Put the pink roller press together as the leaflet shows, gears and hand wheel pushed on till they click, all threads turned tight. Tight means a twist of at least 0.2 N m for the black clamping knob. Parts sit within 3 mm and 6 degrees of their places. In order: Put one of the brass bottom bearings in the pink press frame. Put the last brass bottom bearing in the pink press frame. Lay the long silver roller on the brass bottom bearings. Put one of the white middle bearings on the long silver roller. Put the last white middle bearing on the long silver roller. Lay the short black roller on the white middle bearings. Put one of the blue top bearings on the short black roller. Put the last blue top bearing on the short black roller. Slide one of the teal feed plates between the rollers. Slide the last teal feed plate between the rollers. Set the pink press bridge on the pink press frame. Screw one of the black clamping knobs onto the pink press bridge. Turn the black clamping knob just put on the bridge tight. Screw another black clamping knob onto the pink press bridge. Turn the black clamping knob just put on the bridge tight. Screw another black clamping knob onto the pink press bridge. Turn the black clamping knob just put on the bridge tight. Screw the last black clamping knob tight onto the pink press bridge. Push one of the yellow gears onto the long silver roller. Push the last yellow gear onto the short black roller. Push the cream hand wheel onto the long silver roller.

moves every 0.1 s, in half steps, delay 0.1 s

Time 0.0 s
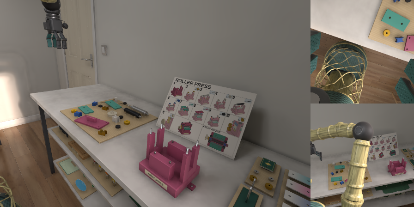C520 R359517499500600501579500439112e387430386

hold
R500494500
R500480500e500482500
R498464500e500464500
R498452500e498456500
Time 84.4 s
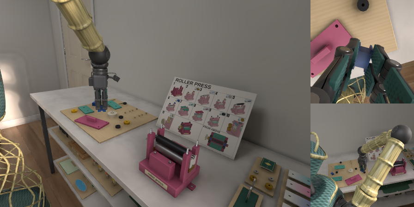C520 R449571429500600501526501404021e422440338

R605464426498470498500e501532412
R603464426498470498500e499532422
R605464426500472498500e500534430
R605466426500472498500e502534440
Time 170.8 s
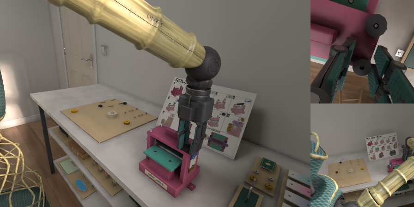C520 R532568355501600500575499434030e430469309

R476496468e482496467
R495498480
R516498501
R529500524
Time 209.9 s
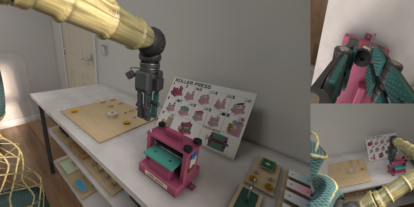C520 R501558381501600501560499580023e424476291

R502516498
R500504502
hold
hold
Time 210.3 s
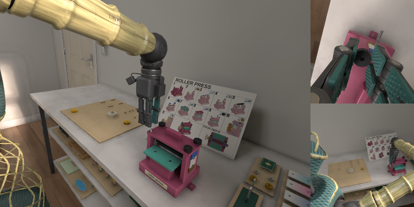C520 R501561380501600501559499580023e424477291

hold
hold
hold
R498498502
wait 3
R506500500
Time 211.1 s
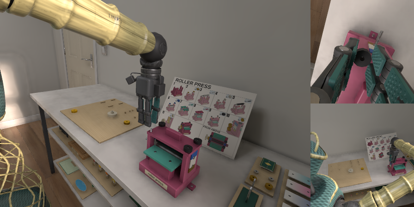C520 R501561380501600501559499580023e424477291

R512502499
R516502497
R514502497
R508504498
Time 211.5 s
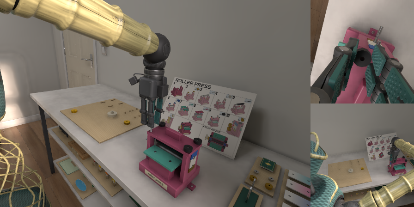C520 R504562379500600501560499580023e425477293

R502506500
R500508500
R498510502
R498510502
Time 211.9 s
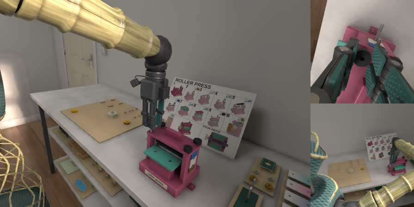C520 R505563379501600501560499580023e425478293

R498508502
R500508502
R500506502
R500504502
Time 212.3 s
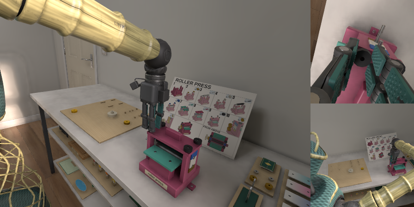C520 R504565379500600501560499580023e426478293

R500500502
hold
hold
R500500502500544498500e498498500
R500500502500588498500
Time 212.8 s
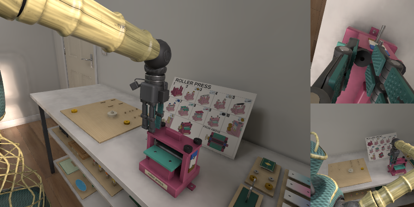C520 R504565379500600500563500578022e426478293

R500500502500602500500
R500500502500602500500e494452526
R500500502500604498500
R500500502500604498500
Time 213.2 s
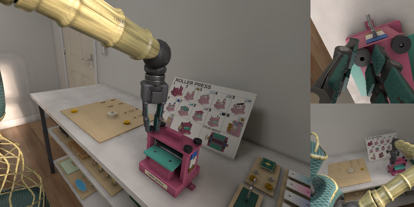C520 R504566379501600500599499512022e425472296

R500500502500602500500e497472518
R500500502500602500510
R500500500500576500507e499480516
R500498500500534500500
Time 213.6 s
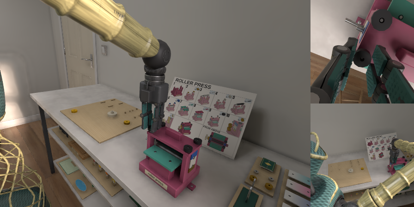C520 R504566379501600500580499440032e424464301

R502504498
R504512494
R514512507
R526504526
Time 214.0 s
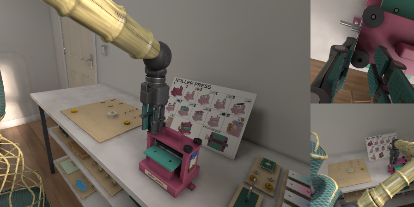C520 R505567379501600500575500434030e425464303

R524502532
R507502522
R482500501e495500490
R467496478e482498467
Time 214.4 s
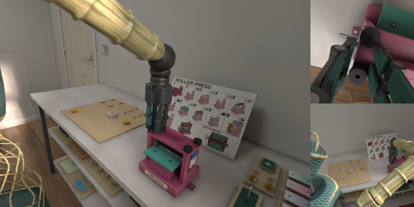C520 R508568384500600500575500434029e427464307

R462496466e475496456
R462496466e473496456
R476498470e480500467
R495498480e493504484
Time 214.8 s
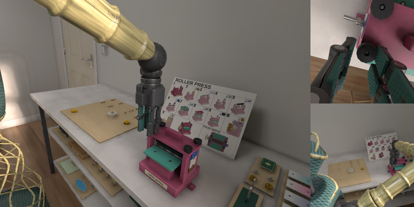C520 R501568376502600500575499434030e422464299

R514498499e507504508
R529500524e520504531
R538500536e527504544
R540500539e529504548
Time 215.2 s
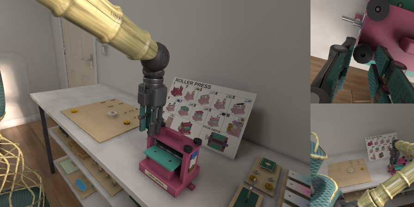C520 R504568378500600500575500434030e423465300

R524500534e520502535
R505498522
R484498501
R469498478
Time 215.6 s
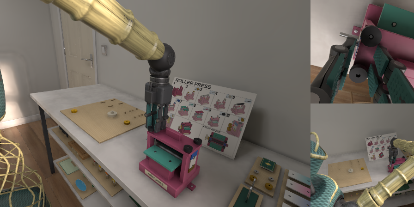C520 R508568384501600500575500434030e427465307

R462498466
R460498463e475500454
R476498470
R495498480
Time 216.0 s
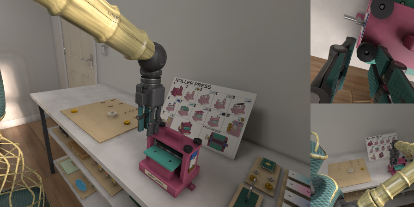C520 R501568376501600500575499434029e421464297

R516498501
R529500524
R538500536
R540500539e527508544
